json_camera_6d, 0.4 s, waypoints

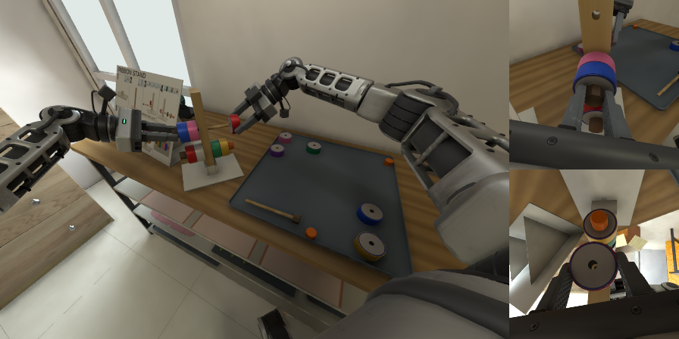R -57 -144 526, -77 55 32, 34 79 -51, 56. L -230 -101 477, 85 -2 53, 34 79 -51, 22. Base. Head -23 42. Camera 414, 0 -74 -67
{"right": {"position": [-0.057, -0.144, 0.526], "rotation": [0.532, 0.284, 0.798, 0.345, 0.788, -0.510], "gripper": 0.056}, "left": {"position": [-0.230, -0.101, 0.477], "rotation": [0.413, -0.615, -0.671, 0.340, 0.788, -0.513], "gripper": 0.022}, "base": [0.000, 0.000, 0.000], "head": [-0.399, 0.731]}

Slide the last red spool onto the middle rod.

{"right": {"position": [-0.090, -0.136, 0.516], "rotation": [0.532, 0.283, 0.798, 0.345, 0.788, -0.509], "gripper": 0.046}, "left": {"position": [-0.230, -0.101, 0.477], "rotation": [0.412, -0.615, -0.672, 0.340, 0.788, -0.513], "gripper": 0.000}, "base": [0.000, 0.000, 0.000], "head": [-0.400, 0.731]}
